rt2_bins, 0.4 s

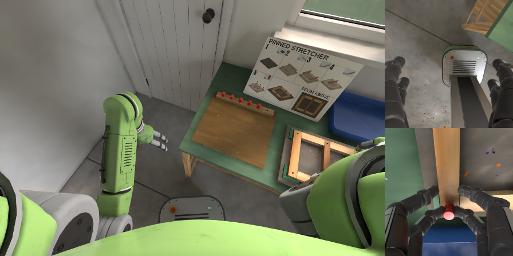R 291 -765 64, 0 0 -100, 45 89 0, 27, tips 19 -22 146, 18 21 147, -18 12 147, -18 -12 147. L 352 164 146, 0 0 -100, 0 -100 0, 126, tips 18 74 147, 18 -74 147, -18 -74 147, -18 74 147. Base. Camera 96 -5 745, 48 -2 -88, -5 -100 0

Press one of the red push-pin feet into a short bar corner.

0 128 129 119 127 127 128 201 128 128 128 128 128 128 128 128 128 128 128 128 128 128 128 128 128 128 0 128 128 128 128 128 128 128 128 128 128 128 128 128 128 128
